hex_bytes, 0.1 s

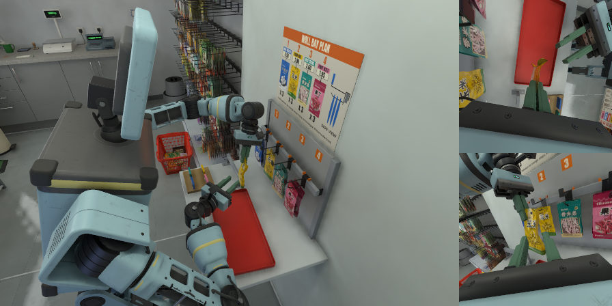R 10 661 705, 63 -2 78, 78 7 -62, 30. L 58 628 801, -15 94 -30, -97 -20 -15, 2. Base. Camera 1674, 0 59 80, 100 0 0

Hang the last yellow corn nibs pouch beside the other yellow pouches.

7FF76989988482C7D2BA77707957ED87C8116BBFF6800800800
